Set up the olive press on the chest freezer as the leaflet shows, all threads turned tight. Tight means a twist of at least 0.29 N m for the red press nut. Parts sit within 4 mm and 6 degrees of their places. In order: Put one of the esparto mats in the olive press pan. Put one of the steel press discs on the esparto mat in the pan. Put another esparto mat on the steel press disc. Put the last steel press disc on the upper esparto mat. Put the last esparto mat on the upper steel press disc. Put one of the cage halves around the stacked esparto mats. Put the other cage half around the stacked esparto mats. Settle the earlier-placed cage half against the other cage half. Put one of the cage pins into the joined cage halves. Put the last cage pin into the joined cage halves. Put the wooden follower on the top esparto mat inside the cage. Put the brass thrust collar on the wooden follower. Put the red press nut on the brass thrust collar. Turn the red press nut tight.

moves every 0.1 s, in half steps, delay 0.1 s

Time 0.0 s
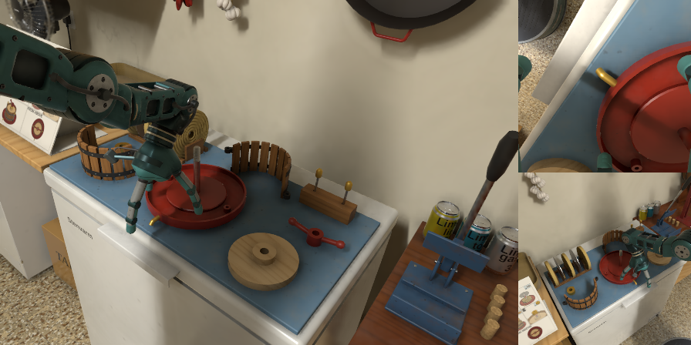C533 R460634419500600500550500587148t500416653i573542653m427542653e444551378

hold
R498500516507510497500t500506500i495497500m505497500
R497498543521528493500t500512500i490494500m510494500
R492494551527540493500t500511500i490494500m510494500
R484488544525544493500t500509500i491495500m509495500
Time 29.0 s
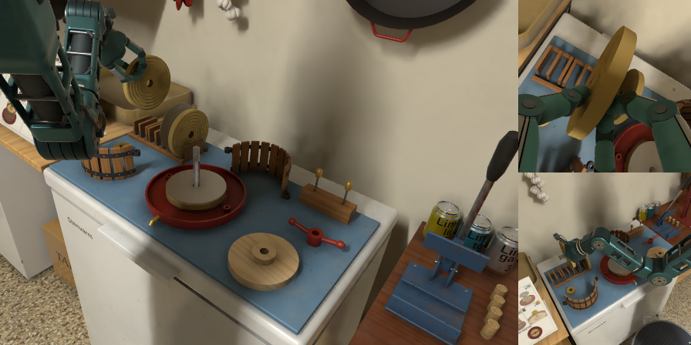C533 R432584493543570557581498442009t500475653i506503648m494503649e430579395

R521480426487492452500
R535502430484490444500
R542514432482488443500
R544518432482488443500
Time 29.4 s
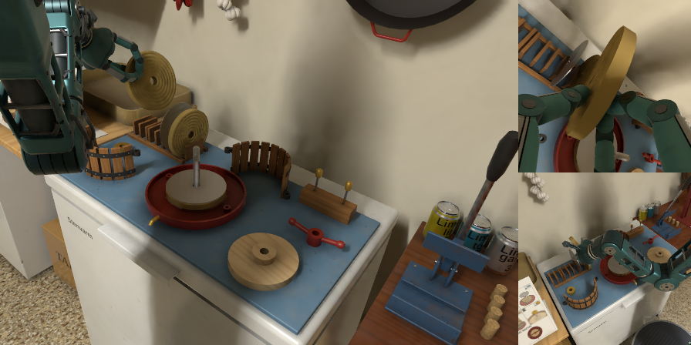C533 R437580478562556555578463449009t500475653i506503648m494503649e428582389

R544522434482488443500
R544522434480488443500
R546524433480488443500
R546528433478488444500
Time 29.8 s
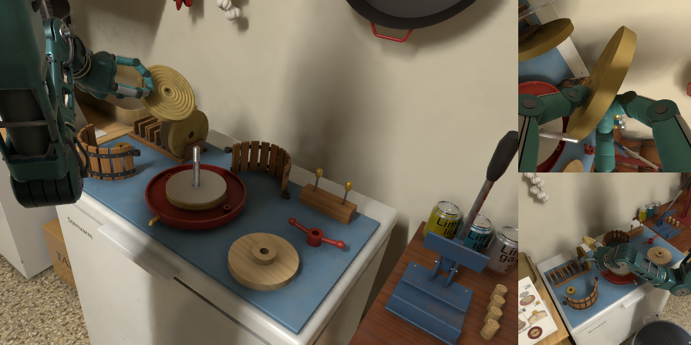C533 R448584463576534555558427464009t500475653i506503648m494503649e430587374

R546532433479488446500t500536478i474484475m529482471
R546538433477486446500
R547548431476484449500i474484475m529482471
R547556431474484452500i474484475m529482471
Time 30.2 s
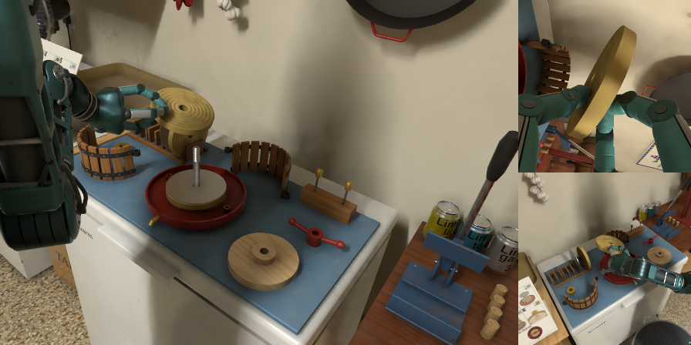C533 R458591449579511560526405483009t500475653i506503648m494503649e436589355

R540552439477486459500i474483475m529482471
R528542456480490471500i474483475m529482471
R516524476489494485500i474483475m529482471
Ri474483475m528482471
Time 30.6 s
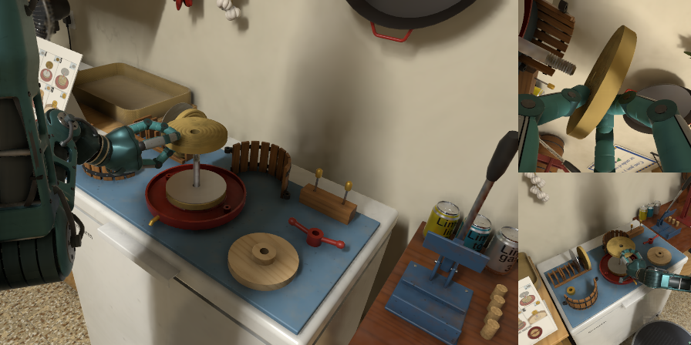C533 R466601437574501567501400500009t500475653i506503648m494503649e441586337

Ri474483475m528482471
Ri474483475m528482471
R498502501i474483475m528482471
R497512499502502499500i474483475m528482471
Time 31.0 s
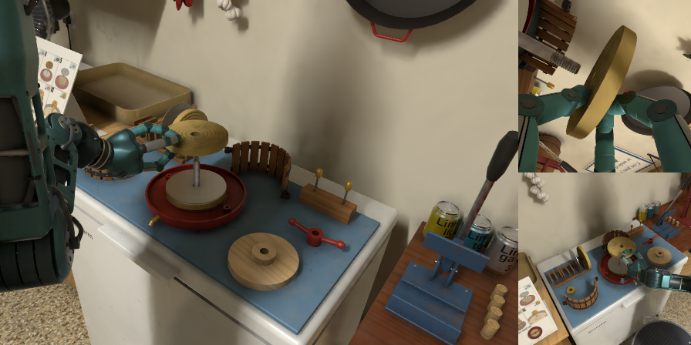C533 R466601437574500567500400501009t500475653i506503648m494503649e442586335

R497524499i474483475m528482471
R498530501i474483475m528482471
R500532500501500502500i474483475m528481472
R501536502497500505500i475483475m528481472
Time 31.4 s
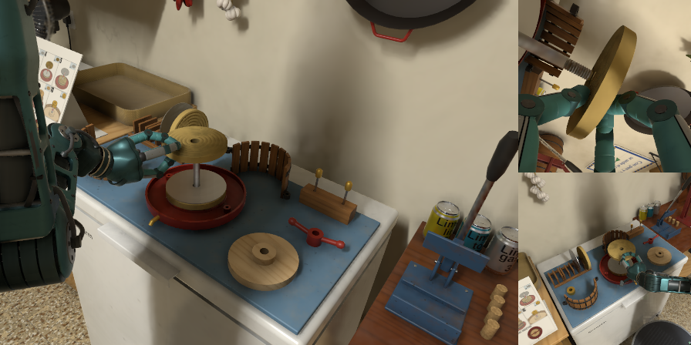C533 R465607437575500566500400500009t500475653i506503648m494503649e442586336

R502540499492500509500i475483475m528481472
R503542501489500512500i475483475m528481472
R503546501488500514500i475483475m528481472
R503546501488500514500i475483475m528481472
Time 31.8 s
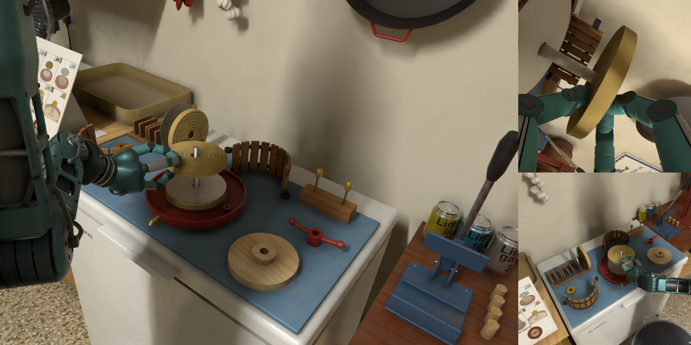C533 R466616438575509566507400506009t500475653i506503648m494503649e441586337

R501542502488500514500t500528485i480486483m522485480
R500526500490500509500t500510496i493495495m508494494
R500510500t500499500i501500500m499500500
Rt500499500i501501500m499501500
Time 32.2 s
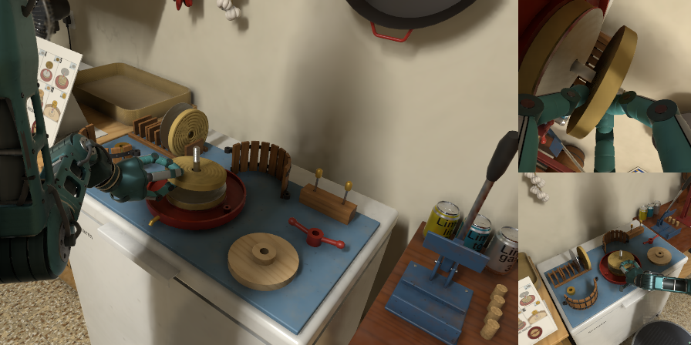C533 R466624438573520565515402513010t500474653i506504648m494503649e439587338

R499496498t500499500i502501500m499501500
Rt500499499m499501499
Rt500497499i507504501m494504500
Rt500497499i513508503m487507502
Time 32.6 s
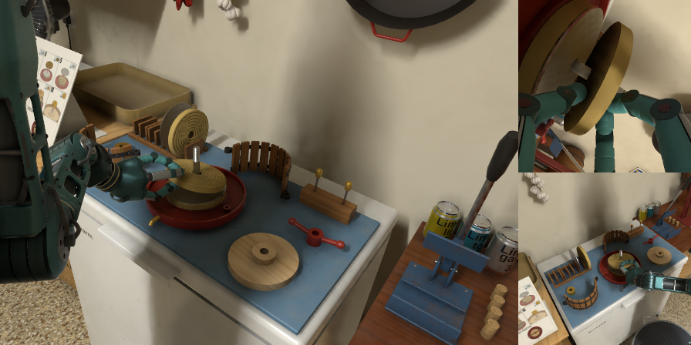C533 R466623438573520565515402513016t500470653i508505648m492505649e439587338

Rm487507503
hold
Rt500501499i504502501m495503501
R497502499499500503500i502501501
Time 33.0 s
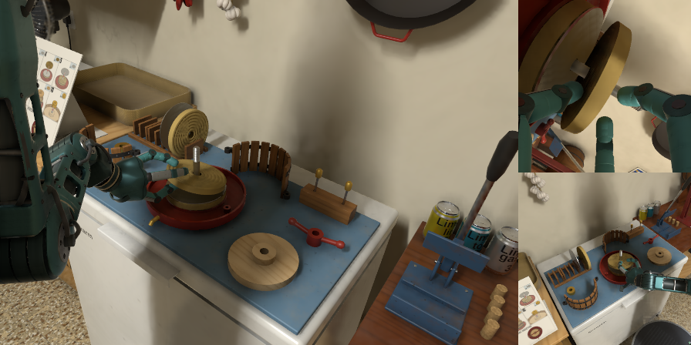C533 R466623438573520565515402513037t500467653i521512651m479512652e439587338

R489508491493500511500i502501501
R482514483485500517500t500502500
R476518478479500521500
R474514477481500521500
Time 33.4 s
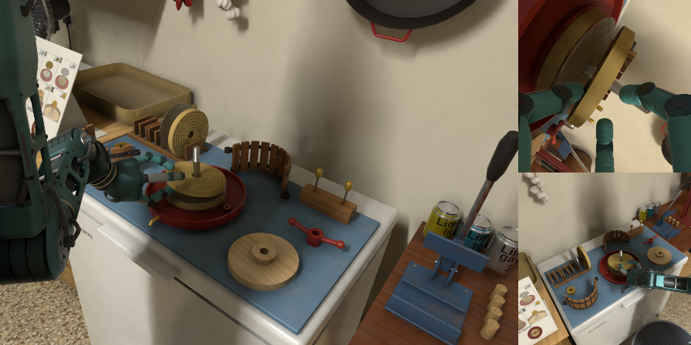C533 R463626435571532563524405521040t500468652i522513652m477513652e439587338

R474486477486500517500
R474456479493500511500t500502500i498499500m502499500
R472436492499504509500t500505500i496498500m504498500
R474430510504512513500
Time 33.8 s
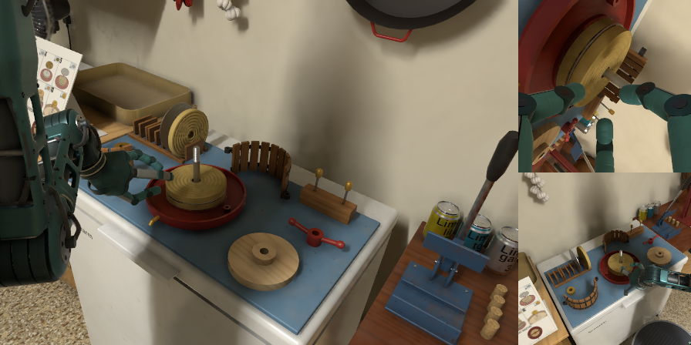C533 R457621430567545560534410529037t500470652i522513652m478513652e440587337

R477448547512522526500t500504500
R481470579518530536500t500504500
R485482593518534543500t500502500
R486486595518534543500t500506497i491495496m509495496
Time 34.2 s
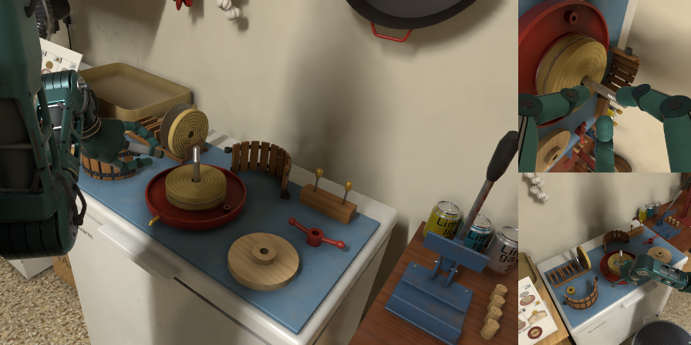C533 R452611442566554552556418512029t500476652i519511652m481511652e437589350

R488486594518534543500t500502500i500500501m500500501
R488484590518532545500t500505498i494496497m506497497
R488484590518532545500t500511496i487493493m513493493
R491488591516532543500t500499501i504502501m497502501
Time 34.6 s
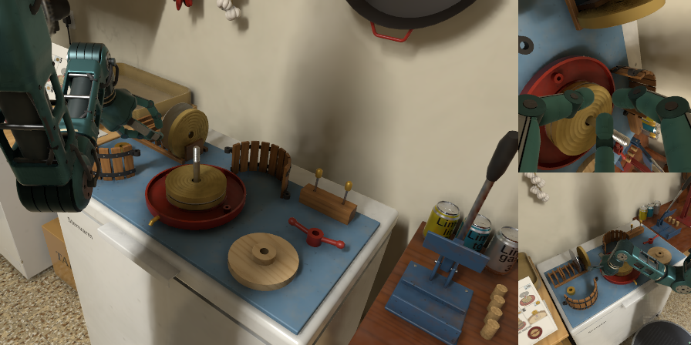C533 R449609462558568544580441485018t500480651i514508650m486508650e434587372

R493490592516532543500
R495492592516532545500
R500496592514532546500
R503502589514530544500m498501501
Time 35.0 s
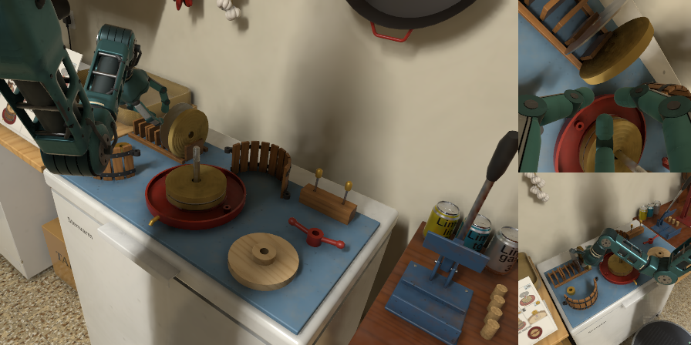C533 R447607482544581539587473459025t500479652i518510652m482510652e436582389

R504504580515528539500
R506506565512524532500
R504506539507514517500
R502504512502504506500
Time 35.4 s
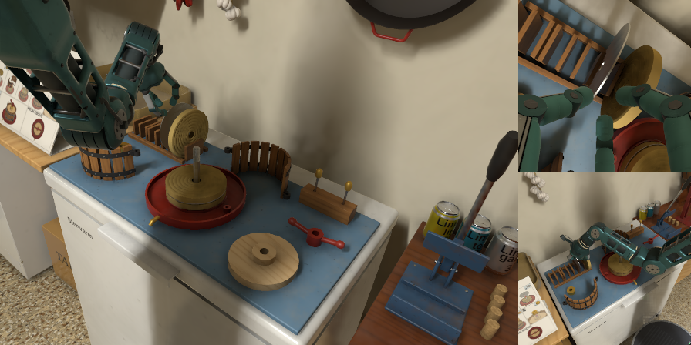C533 R448608498529588539581499441027t500478652i519511652m481511653e439576401

R499500498
hold
R500504500
R507516508501498497500
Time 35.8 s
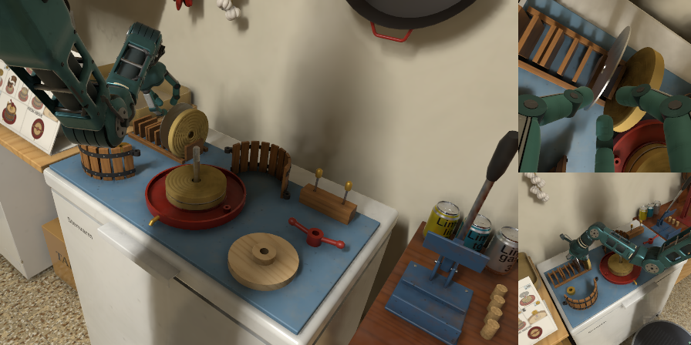C533 R448608498528588539580501441027t500478652i519511652m481511653e440575402

R513528515
R514532517
R513528515t500502500i498499500m503499500
R510526512t500504500i496498500m504497500
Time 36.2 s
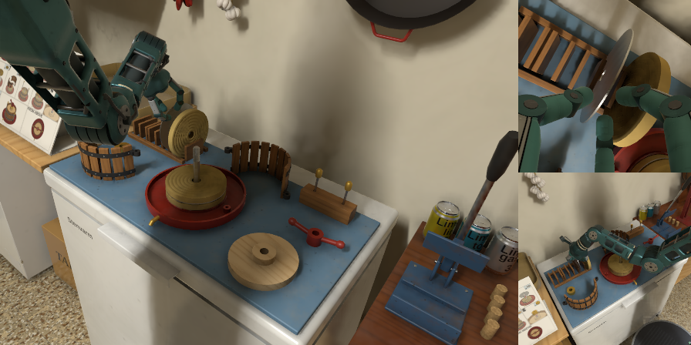C533 R450614501529587539581500441027t500478652i519511652m481511653e441574403

R507524510t500504500
R504516507t500504500i496498500m505497500
Rt500504500i496498500m505497500
Rt500504500i496498500m505497500
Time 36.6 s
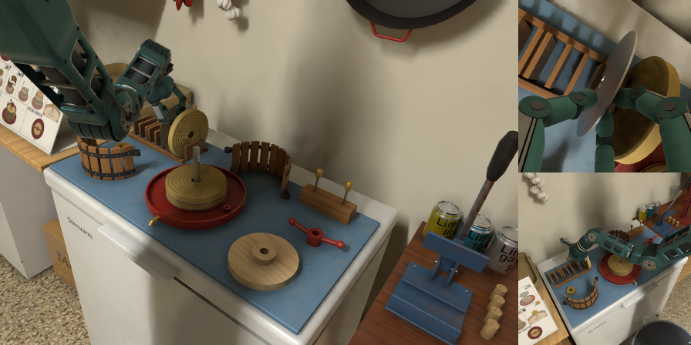C533 R452618503529587539581500441017t500483652i515509652m486508653e441573405

Rt500504500i496498500m505497500
Rt500504500i496498500m505497500
Rt500504500i496498500m505497499
Rt500504500i496498500m505497499
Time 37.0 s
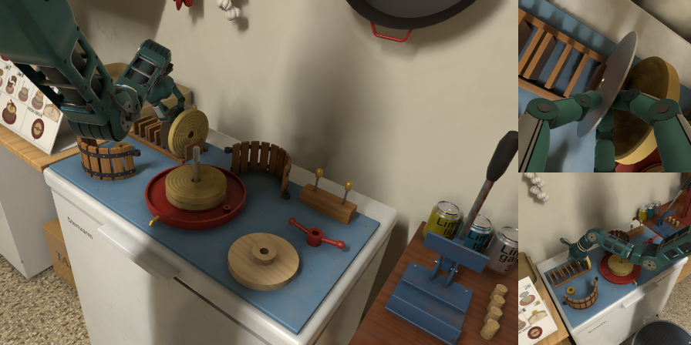C533 R451618503529587539581500441006t500488652i510506652m492505653e441573405

Rt500499500i496497500m501499499
Ri495497500
Rt500507497i493496496m508495495
Rt500520489i479488483m524486483
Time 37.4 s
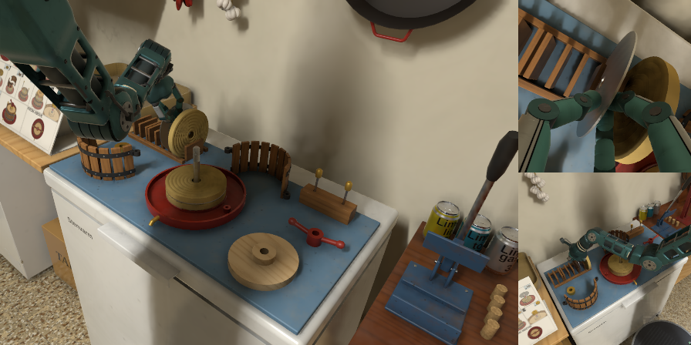C533 R451618503529587540581500441003t500487653i507504653m492504653e441573405

Rt500530480i468481468m535480468
R500494500t500532477i465480463m537479462
R500470500
R500442500i466480465
